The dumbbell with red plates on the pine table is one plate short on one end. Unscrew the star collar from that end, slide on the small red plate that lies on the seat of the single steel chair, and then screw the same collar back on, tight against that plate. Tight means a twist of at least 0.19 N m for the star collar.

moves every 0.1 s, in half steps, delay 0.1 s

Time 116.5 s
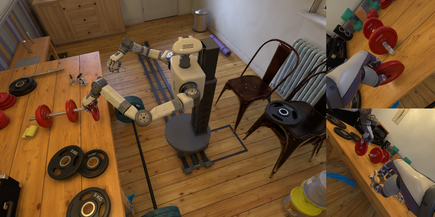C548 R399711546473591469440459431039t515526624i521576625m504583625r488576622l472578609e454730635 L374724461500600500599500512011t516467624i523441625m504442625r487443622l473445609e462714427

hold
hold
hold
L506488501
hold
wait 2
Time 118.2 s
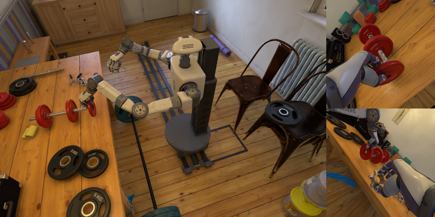C548 R399711546473591469440459431039t515526624i521576625m504583625r488576622l472578609e454730635 L365724471500600500599500512011t516467624i522441625m504442625r487443622l473445609e457710440

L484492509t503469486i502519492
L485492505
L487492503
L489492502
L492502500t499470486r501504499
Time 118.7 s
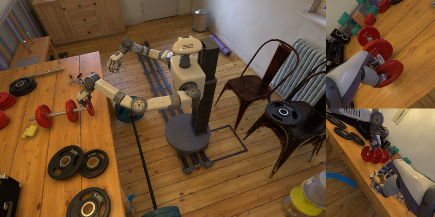C548 R400711546473591469440459431039t515526624i521576625m504583625r488576622l472578609e454730635 L360723474500600500599500512010t517466624i518440625m504442625r487445621l473446609e455707446

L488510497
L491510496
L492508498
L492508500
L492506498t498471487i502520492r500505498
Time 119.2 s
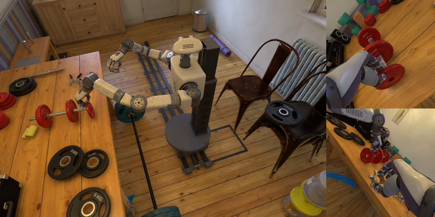C548 R400711546473591469440459431039t515526624i521576625m504583625r488576622l472578609e454730635 L358724473500600500599500512010t517466624i518440625m504442625r488445622l473446609e455705449

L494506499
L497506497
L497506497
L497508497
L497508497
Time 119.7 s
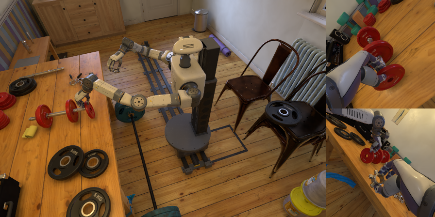C548 R400711546473591469440459431039t515526624i521576625m504583625r488576622l472578609e454730635 L357725473500600500599500512010t516467624i521441625m504443625r487446622l473446609e454706450

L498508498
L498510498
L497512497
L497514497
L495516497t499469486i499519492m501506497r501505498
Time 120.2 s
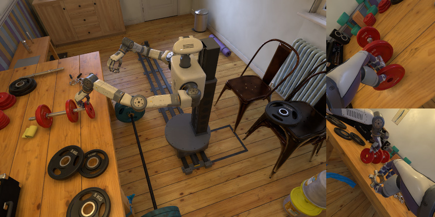C548 R400711546473591469440459431039t515526624i521576625m504583625r488576622l472578609e454730635 L357726473500600500599500512011t516467624i521441625m504443625r487446621l473446609e454706450

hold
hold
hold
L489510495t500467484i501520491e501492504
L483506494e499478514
